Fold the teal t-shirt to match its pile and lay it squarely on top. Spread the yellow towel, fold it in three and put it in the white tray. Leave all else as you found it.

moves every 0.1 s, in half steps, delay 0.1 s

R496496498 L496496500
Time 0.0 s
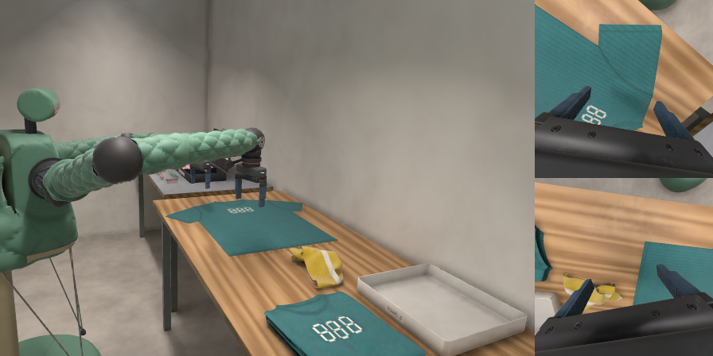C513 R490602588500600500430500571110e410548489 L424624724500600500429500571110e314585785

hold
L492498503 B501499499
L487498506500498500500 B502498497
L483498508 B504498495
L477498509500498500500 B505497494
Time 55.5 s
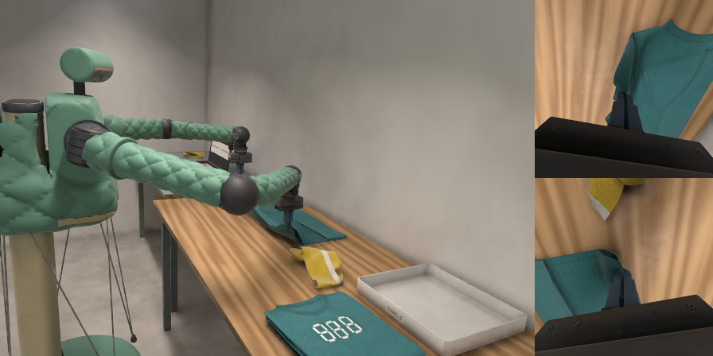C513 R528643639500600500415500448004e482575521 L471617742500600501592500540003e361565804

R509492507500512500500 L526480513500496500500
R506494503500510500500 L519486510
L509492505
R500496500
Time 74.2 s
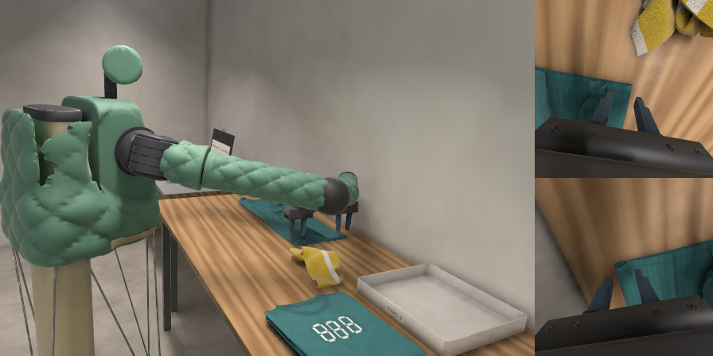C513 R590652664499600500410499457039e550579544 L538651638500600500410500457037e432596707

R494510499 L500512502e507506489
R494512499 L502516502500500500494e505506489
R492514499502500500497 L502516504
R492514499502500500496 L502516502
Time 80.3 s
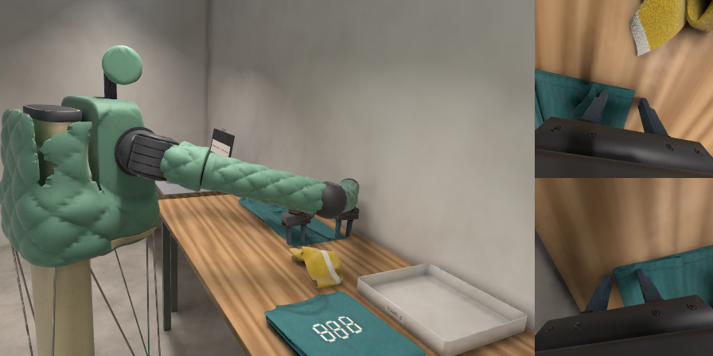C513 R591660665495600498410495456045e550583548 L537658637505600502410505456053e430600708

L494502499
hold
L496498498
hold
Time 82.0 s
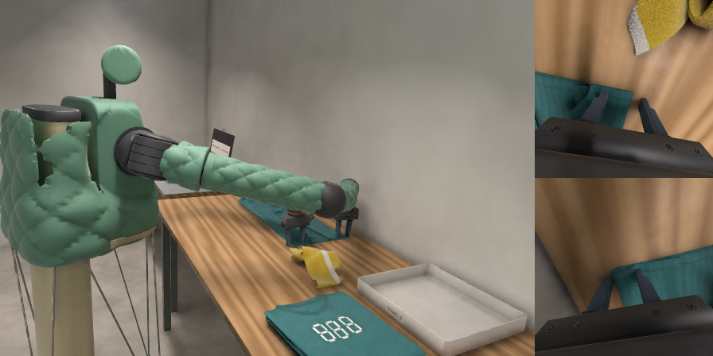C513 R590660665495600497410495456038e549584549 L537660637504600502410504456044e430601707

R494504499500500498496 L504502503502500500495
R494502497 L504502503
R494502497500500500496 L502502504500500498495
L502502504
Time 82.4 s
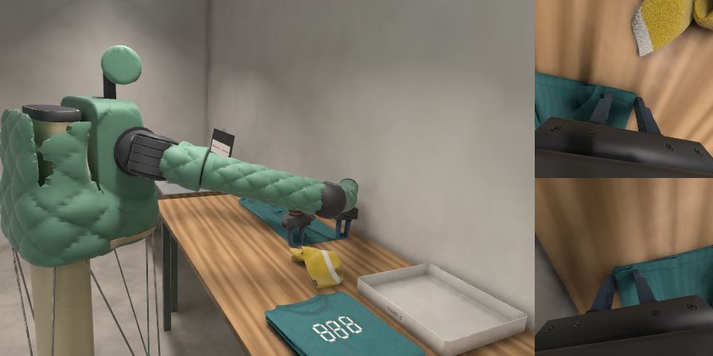C513 R590660664496600497410495456030e549584548 L538660638504600502410505457034e431601707

R494504499502500498495 L502502504500500500495
R492502497 L502502504
R494502497500500500496 L502502504500500500495
R494504497 L502502504
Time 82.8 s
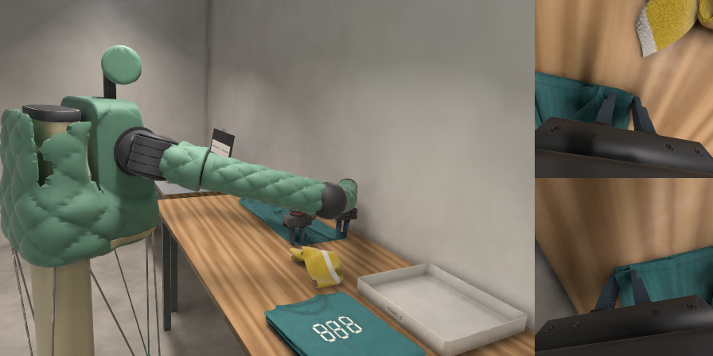C513 R589660664496600498410496456025e550584547 L539660638505600502410505457029e431601707

R494502499500502500496 L500502502500500500495
R492502497 L502502502
R494504497500500498496 L502502502500500500495
R494502497 L502502504
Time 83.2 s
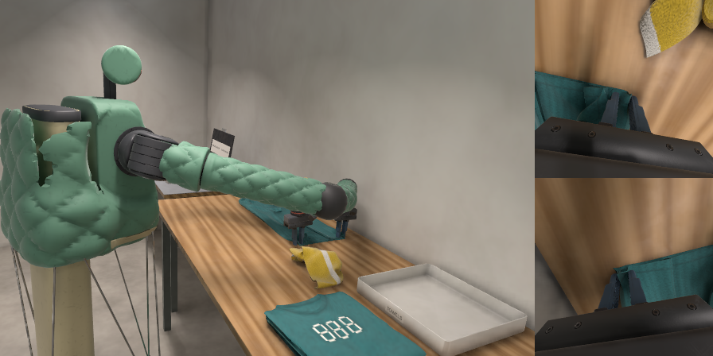C513 R588660664496600498410495457015e549584546 L540660639505600502410506457014e431601706

R494502497500500500495 L500504504500500500496
R494504497 L502502504
R494504497500500500495 L500502504500500502495
R492502497500500500495 L502504504500500500495
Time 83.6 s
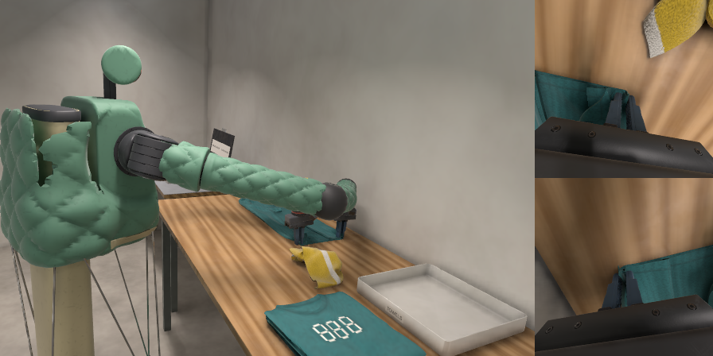C513 R588660663496600498410495456010e550584546 L541660639505600502410506457010e431601706

hold
L500502502
L498504502
R496504498500500500490 L498504502500500500490
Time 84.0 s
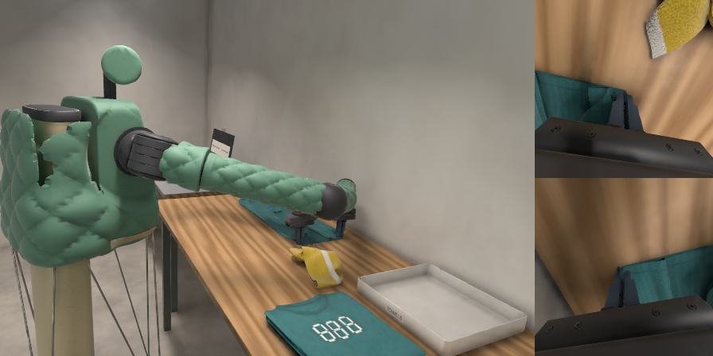C513 R587659663496600498410495457005e550584545 L542660640505600502410506457004e431601706

hold
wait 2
R496492497 L496494500
R496482497 L496480500
R498466498 L498464500
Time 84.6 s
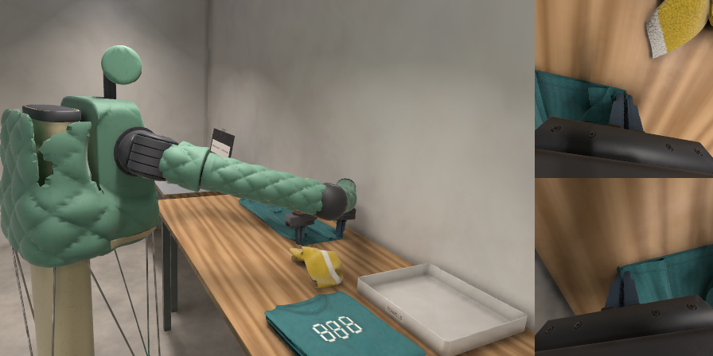C513 R587659663496600498410495457004e550584545 L542660640505600502410505457003e431601706

R498450498 L496450498
R498440498 L494442497502500502500
R496436498 L496436498e514470496
R498434500 L498434498e516468496
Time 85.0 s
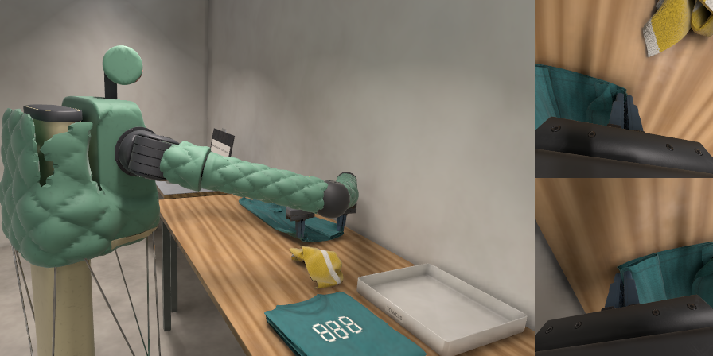C513 R587652663496600498410495457004e550580543 L542652640505600502410505457003e432597707

R500436500 L498438500e512472497
R498438500 L496436500e512474497
R498438500 L496436498e511478495
R498436500 L496438498e511476495
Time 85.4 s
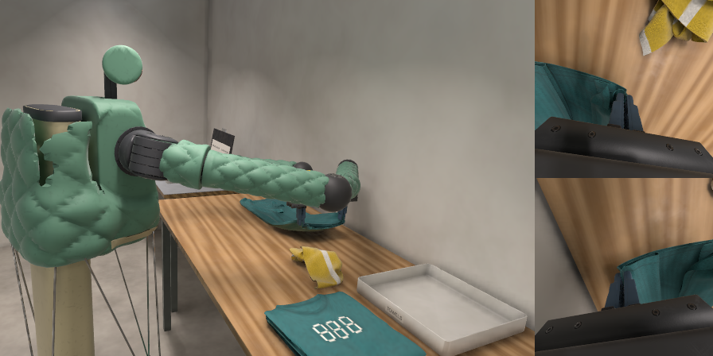C513 R587637663496600498410495457004e551575542 L541637640504600503410505457003e434589709

R498436500498500500500 L498436500498500500500e510474497
R496436500498500498500 L496436500e508478497
R494438503496500498500 L494438503498500498500e508480497
R497434504496500498500 L496436502496500498500e506478499
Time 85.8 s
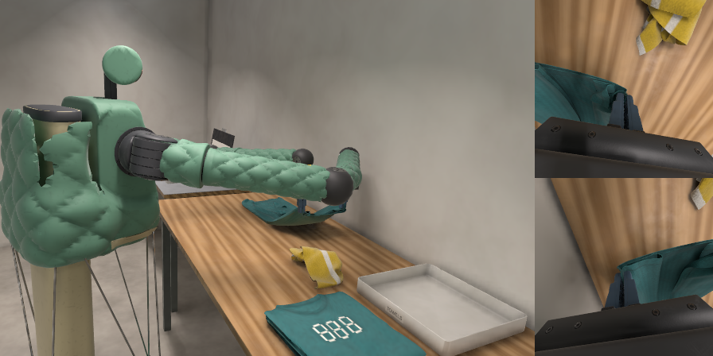C513 R587624663496600497410495457004e552570543 L541624640504600502410505457003e435583710

R495438505 L494438503496500498500
R495438505498500498500e501478528 L495438505498500498500
R495436507496500498500e499474528 L495434505498500498500
R495434509496500498500e498480532 L493438505496500498500
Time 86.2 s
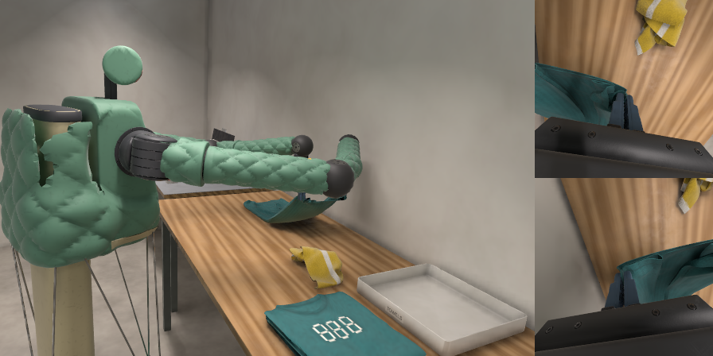C513 R587611664497600495410495457004e552564545 L541611641506600499410505457003e435577712

R493436509498500498500e500478536 L491436509
R491436511498500498500 L491434509498500498500
R493438509498500498500 L491440509498500498500
R493438509498500498500 L493440509498500498500
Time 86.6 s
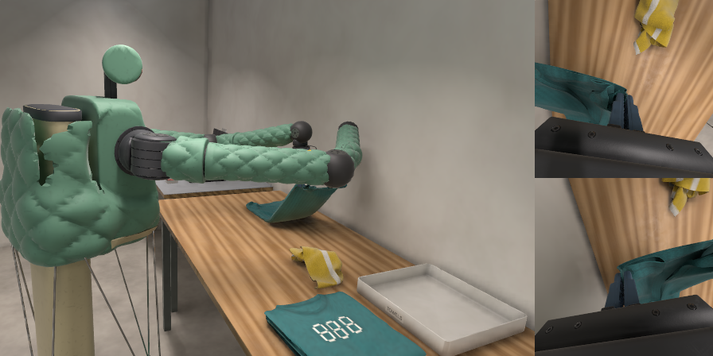C513 R586599665498600493410495457004e552558548 L540599642507600497410505457003e434572713

R493446509496500498500 L493448507498500500500
R493458507 L493460505498500500500
R495470505 L495472505
R496482502 L496482502
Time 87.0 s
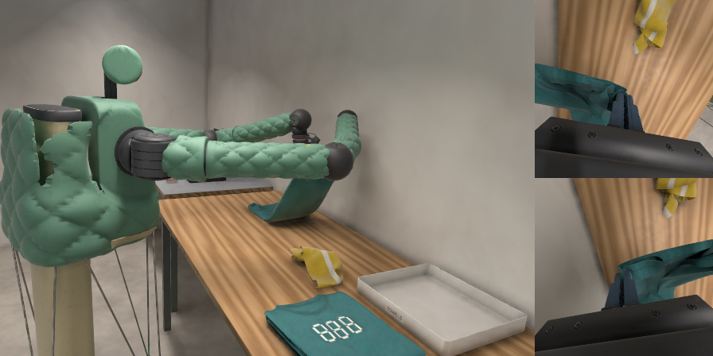C513 R585587667499599490410495457004e552553552 L539587644507600495410505456003e434567714

hold
hold
hold
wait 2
B501502500
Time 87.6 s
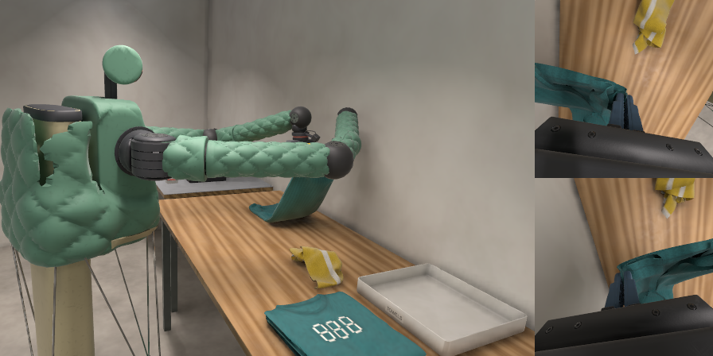C513 R585585668499599490410495457004e552552553 L539585644507600495410505456003e434566714

B504511500
B508524500
L491496509498500498500 B513535499
B518546498
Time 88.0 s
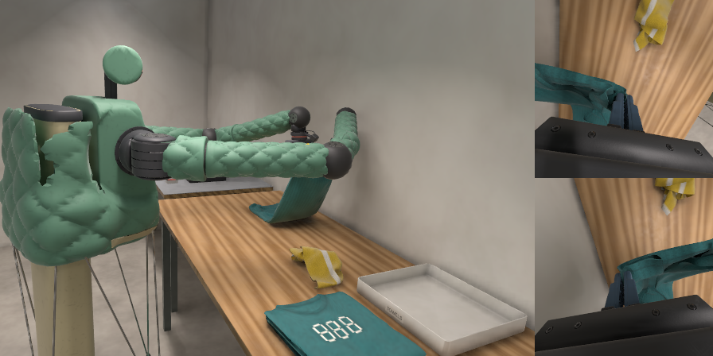C513 R583585672498600491410494457004e550552558 L537585649507600496410504456003e431566720

R493494505500500498500 B521555498
B523559498
B521557501
B519554502
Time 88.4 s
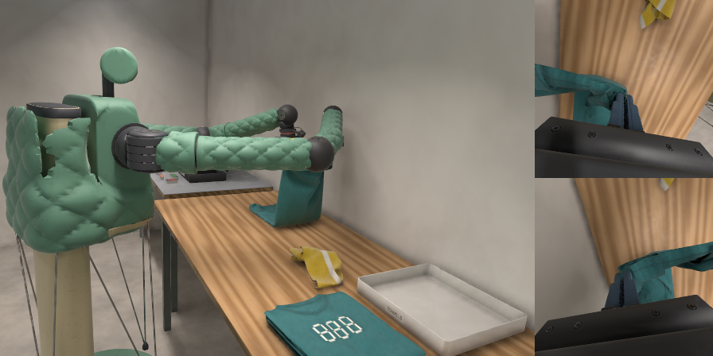C513 R573585694500599490410495457004e540552579 L526585671508600494410505457003e422567741

B516547502
B513538501
B509527501
B505514502
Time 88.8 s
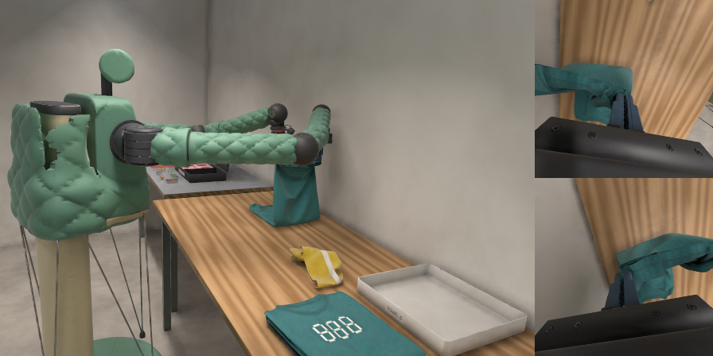C513 R564585714499599490410495457004e531552598 L517585691508600494410505457003e413566760

hold
hold
hold
L495496505
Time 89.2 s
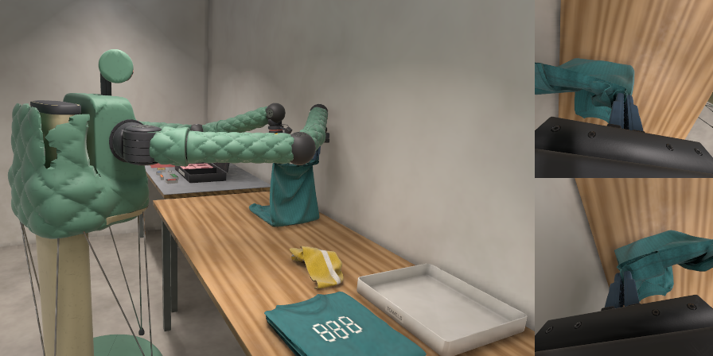C513 R562585717499600490410495457004e529552602 L516585694508600495410505456003e411566764

hold
hold
hold
hold
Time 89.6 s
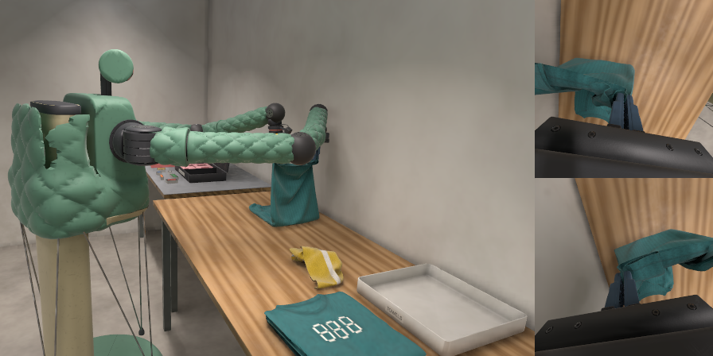C513 R562585718499600490410495457004e529552603 L515585695508600495410505456003e410567764

L498496498
L496496500
hold
hold
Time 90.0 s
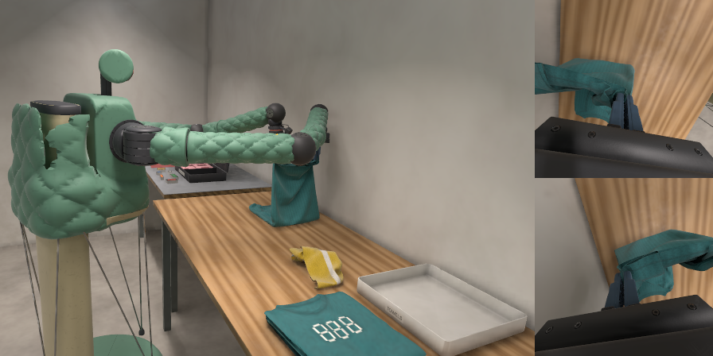C513 R562585717499600490410495457004e529552602 L516585694508600495410505456003e411567764

hold
hold
hold
hold
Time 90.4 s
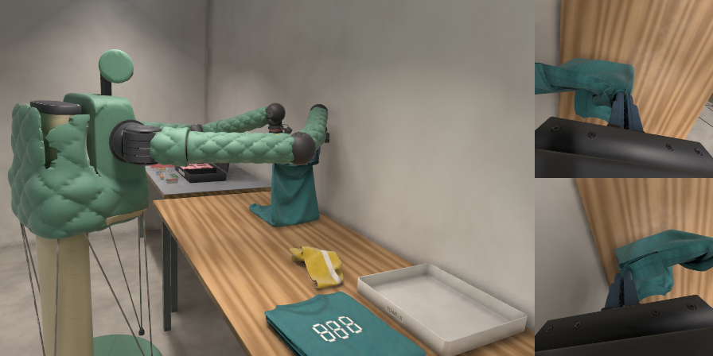C513 R562585718499600490410495457004e529552602 L515585694508600495410505456003e410567764

R493502507498500498500 L493504507498500498500
R490510513496500497500e496492533 L490512513496500497500e498514502
R485520522492500497500e495482541 L485520522491500495500e482532516
R483524528491500495500e494490549 L481526526489500493500e474544521
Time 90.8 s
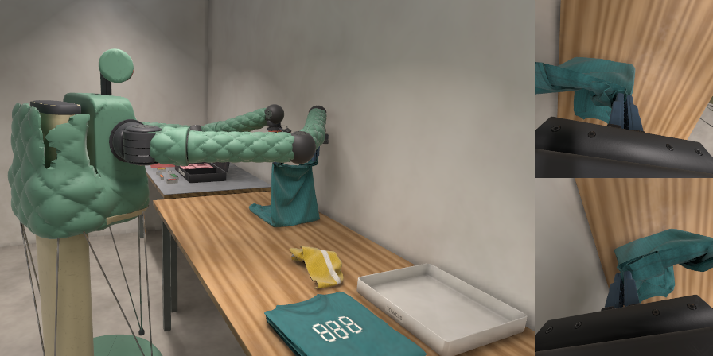C513 R561587719500599488410495457004e529551604 L515587696509599493410505456003e409568766

R482532530489500493500 L482532532489500493500
R482534532487500494500 L482534532489500493500
R480536533487500494500e488506568 L480538533487500494500
R480536533487500494500e486490568 L480538533487500492500e460554523
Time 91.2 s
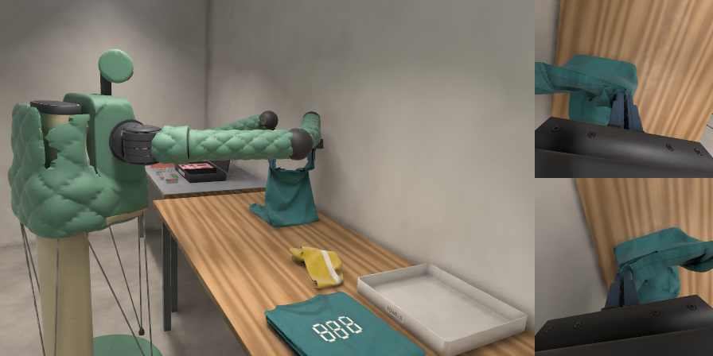C513 R558595726504598479410495457004e528550613 L511595703514598484410506456003e401577773

R482532532489500493500e486494568 L480534533487500492500
R480532535489498493500e484508570 L480534533489502491500
R480540531487500494500e481522575 L480542531489502493500
R480540533487500494500e479516577 L482538532487500494500
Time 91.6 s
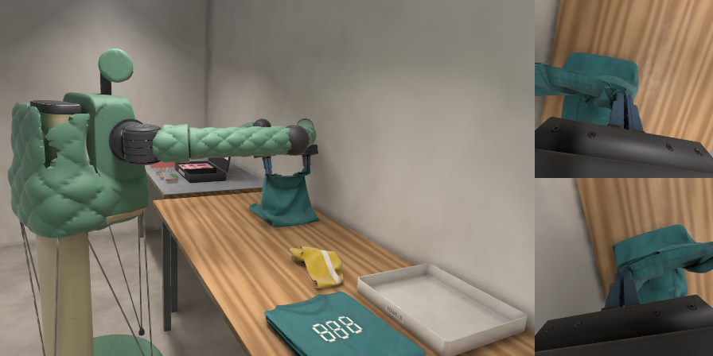C513 R554604734509595470410495457004e525548623 L507604711520595475410507456003e390588779

R482538534487500494500e475500578 L482538532487500492500
R482534532487500494500e473498578 L482534532487500492500
R480538531487500494500e471516580 L480542531487500494500
R482536530489500493500 L482536532489500491500
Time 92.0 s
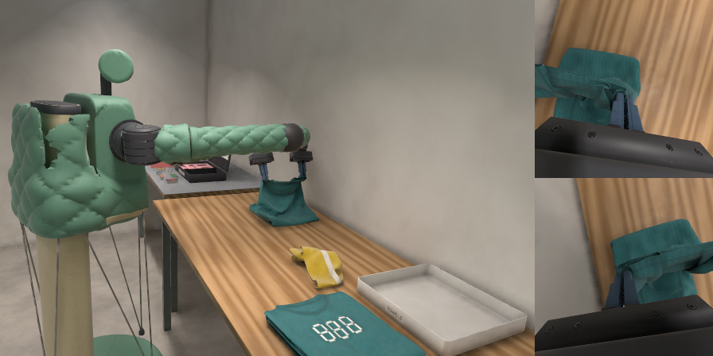C513 R550613741513591460409495458004e521547636 L503613718525591466411507455003e380598783

R482536530489498493500 L484536530489500493500
R482540530489498495500 L482540530489500495500
R482540532489500495500 L482540530489500495500
R482538532491500495500 L482540532489500493500
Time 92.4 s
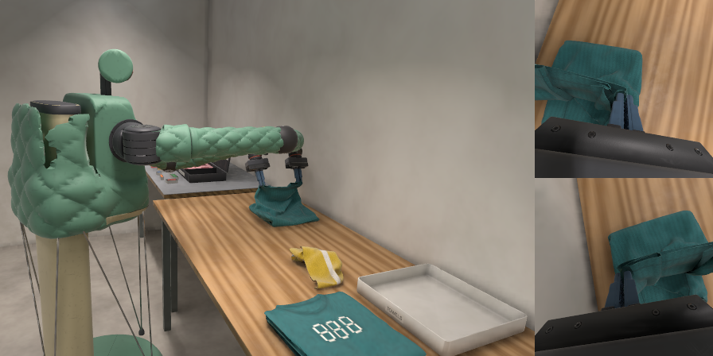C513 R547622748517587453409495458004e517551648 L500622725529586459411508455003e370607785

R480540531491500495500 L482540532491500493500
R482540530491500493500 L482540532491500495500
R482538530491500493500e451536578 L483540528491502495500
R482540530489498495500e445540579 L484540530491502495500
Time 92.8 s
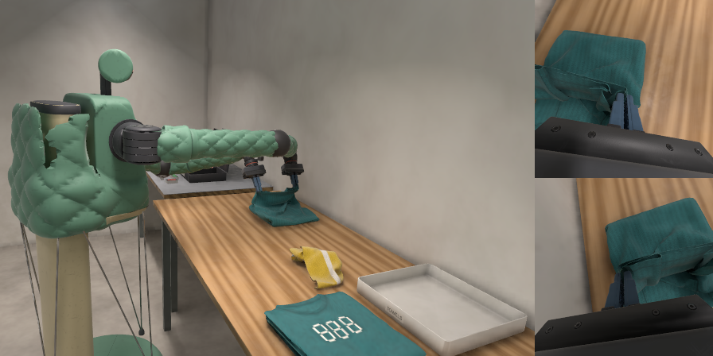C513 R544632755520582447409495459004e511557660 L497631732532582453411508454003e361615786

R484540530489498495500e441546578 L484542530489500495500
R483540528491500495500e439548580 L485542528489500495500
R485536524491500495500 L485538526491500495500
R486532520493500495500 L489530522494500497500
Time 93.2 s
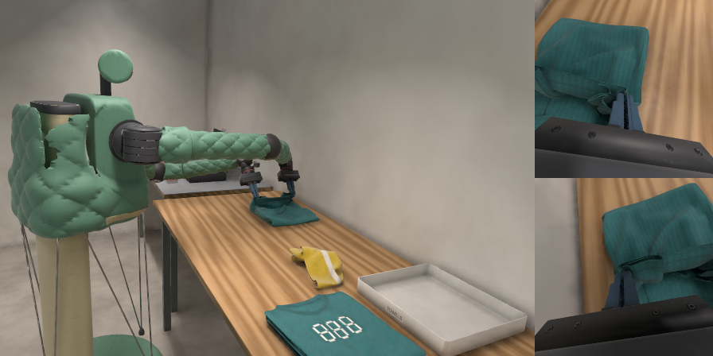C513 R540641762523577441409495459004e502563672 L494641738535577446411508455003e353622785

R488526516496500497500 L490526515494500499500
R491518509496498498500 L493518511496500498500
L497508504
R498500498
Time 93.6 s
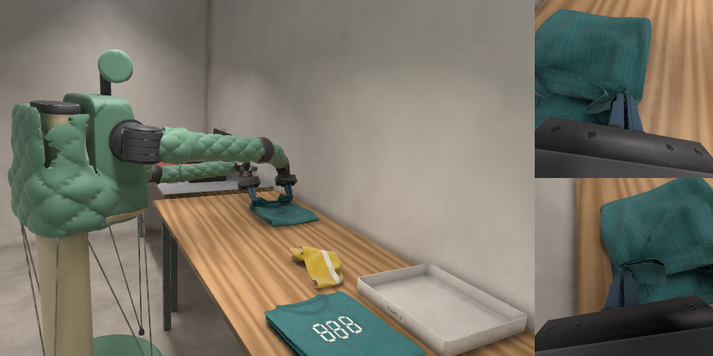C513 R538647765525574438409495458004e495569680 L492647742536574443411508454003e348626784

hold
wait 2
L500498498
hold
R498500496 L500500498
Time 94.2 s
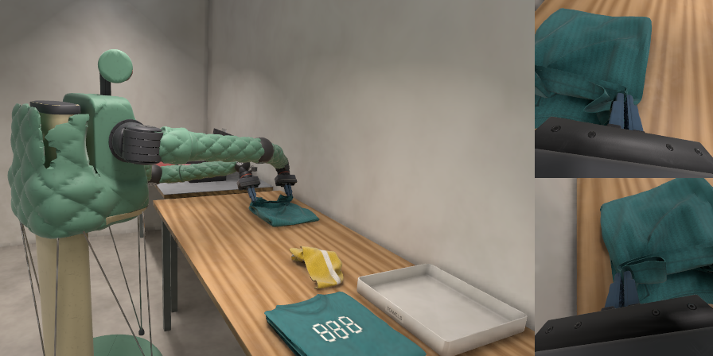C513 R538647766525574438409495458004e494569681 L492647742536574443411508454003e348627784

R498510498 L498510500
R498520498 L498520500
R498524498 L498524502
R498518498500500500516 L496518502500500500517
